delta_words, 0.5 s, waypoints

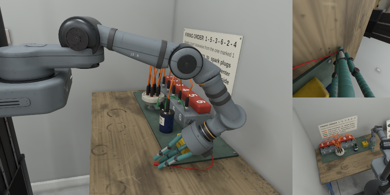R 67 492 606, -70 70 14, -51 -36 -78, 24. Base. Camera 515, 1 37 93, 100 -3 0

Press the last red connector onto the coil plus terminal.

R ccw 1 tipright 1 close 17 B500501500
